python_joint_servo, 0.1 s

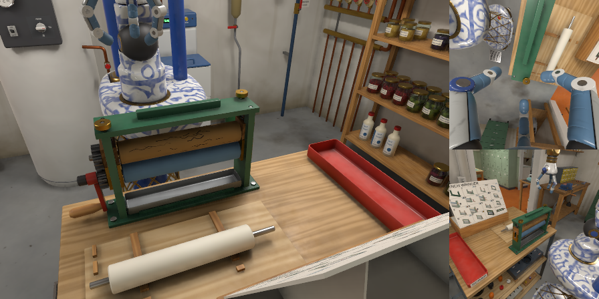R joints -5 0 -15 95 0 85 7, 417 -60 395, 0 0 -100, 96 -28 0, 69, tips 0 -51 147, 34 19 141, -34 19 141. Torso joints 585. Base. Camera 987 -124 519, -77 34 -54, 39 92 2
arm.servo_j([-0.091, 0.001, -0.257, 1.667, -0.001, 1.478, 0.118])
arm.gripper.move(0.069)
arm.move_thumb(0.000, -0.051, 0.147)
arm.move_index(0.034, 0.019, 0.141)
arm.move_middle(-0.034, 0.019, 0.141)
torso.move(0.585)
base.move(0.000, 0.000, 0.000)

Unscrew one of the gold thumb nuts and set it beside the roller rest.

arm.servo_j([-0.071, 0.019, -0.272, 1.687, 0.005, 1.439, 0.475])
arm.gripper.move(0.056)
arm.move_thumb(0.000, -0.040, 0.142)
arm.move_index(0.030, 0.017, 0.135)
arm.move_middle(-0.030, 0.017, 0.135)
base.move(0.000, 0.000, -0.001)
